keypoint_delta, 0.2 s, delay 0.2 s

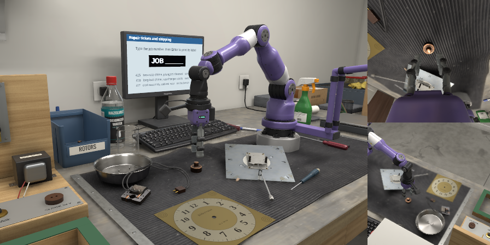R 41 253 784, 0 100 0, -27 0 96, 34. Camera 315, 0 22 98, 100 -1 0

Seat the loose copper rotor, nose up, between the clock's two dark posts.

R499520500
